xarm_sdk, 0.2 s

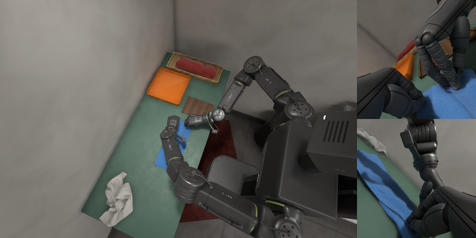R 473 -140 815, 43 20 -88, 80 37 48, 0, tips 11 37 103, 19 40 105, 3 40 106, -11 39 102, -23 40 92. L 540 -144 813, 6 -30 -95, -16 94 -31, 0, tips 12 -38 103, 19 -42 105, 3 -41 105, -11 -38 103, -23 -40 92. Base. Camera 383 213 1783, 15 -36 -92, -93 -36 -1
right.set_servo_cartesian([473.3, -139.8, 815.0, 151.5, -0.3, 115.0])
right.set_gripper_position(0)
right.move_thumb(11.4, 37.2, 103.4)
right.move_index(18.8, 39.6, 104.6)
right.move_middle(3.3, 39.6, 105.5)
right.move_ring(-10.7, 38.5, 102.1)
right.move_little(-23.1, 39.7, 91.7)
left.set_servo_cartesian([539.6, -144.0, 813.0, -162.2, 0.3, -170.1])
left.set_gripper_position(0)
left.move_thumb(11.8, -38.4, 103.5)
left.move_index(19.1, -41.8, 105.4)
left.move_middle(3.2, -41.3, 105.4)
left.move_ring(-10.8, -37.8, 102.6)
left.move_little(-23.3, -39.6, 91.6)
base.move(0.0, 0.0, 0.0)

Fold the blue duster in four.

right.set_servo_cartesian([467.0, -140.8, 813.6, 151.9, -0.2, 114.9])
right.move_thumb(14.3, 47.0, 99.8)
right.move_index(17.1, 33.1, 101.8)
right.move_middle(4.1, 35.6, 103.3)
right.move_little(-22.7, 39.5, 91.6)
left.set_servo_cartesian([540.0, -144.3, 809.8, -162.3, 0.3, -170.1])
left.move_thumb(14.1, -48.6, 100.1)
left.move_index(16.7, -32.9, 101.5)
left.move_middle(3.9, -37.2, 103.1)
left.move_ring(-10.8, -37.7, 102.6)
left.move_little(-22.6, -39.4, 91.4)
base.move(0.1, -0.1, 0.0)
